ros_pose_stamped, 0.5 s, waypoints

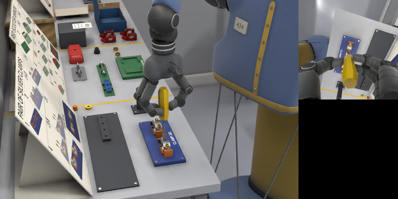R 580 80 136, -1 1 -100, 98 -21 -1, 21, tips 0 -23 158, 15 20 160, -15 20 160. Base. Camera 1287 977 813, -52 -70 -49, -80 60 -2
pose: {position: {x: 0.5795, y: 0.0802, z: 0.1362}, orientation: {x: -0.778, y: -0.628, z: 0.000, w: 0.005}}
gripper: {position: 0.0208}
thumb: {thumb_x: 0.0000, thumb_y: -0.0232, thumb_z: 0.1582}
index: {index_x: 0.0152, index_y: 0.0199, index_z: 0.1596}
middle: {middle_x: -0.0152, middle_y: 0.0203, middle_z: 0.1598}
base: {forward: 0.0000, left: 0.0000, turn_left: 0.000}

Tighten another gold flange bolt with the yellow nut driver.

pose: {position: {x: 0.5801, y: 0.0815, z: 0.1359}, orientation: {x: -0.978, y: -0.209, z: 0.002, w: 0.007}}
gripper: {position: 0.0037}
thumb: {thumb_x: 0.0000, thumb_y: -0.0184, thumb_z: 0.1568}
index: {index_x: 0.0152, index_y: 0.0155, index_z: 0.1585}
middle: {middle_x: -0.0152, middle_y: 0.0160, middle_z: 0.1587}
